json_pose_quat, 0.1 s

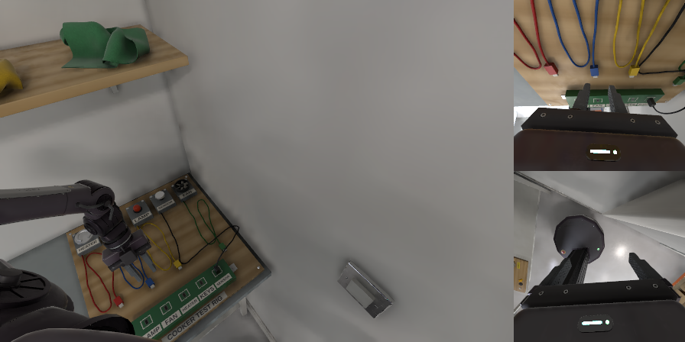R 166 -217 105, 0 0 -100, 0 -100 0, 110. L 273 449 69, -13 -40 -91, 86 -51 10, 34. Base. Head 23 46. Camera 126 34 796, 64 27 -72, 39 -92 0
{"right": {"position": [0.166, -0.217, 0.105], "rotation": [0.001, 1.000, 0.000, -0.001], "gripper": 0.110}, "left": {"position": [0.273, 0.449, 0.069], "rotation": [0.144, 0.854, 0.475, -0.158], "gripper": 0.034}, "base": [0.000, 0.000, 0.000], "head": [0.400, 0.795]}

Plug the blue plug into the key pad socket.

{"right": {"position": [0.167, -0.217, 0.105], "rotation": [0.000, 1.000, 0.000, 0.000]}, "left": {"position": [0.269, 0.455, 0.064], "rotation": [0.139, 0.817, 0.516, -0.215]}}
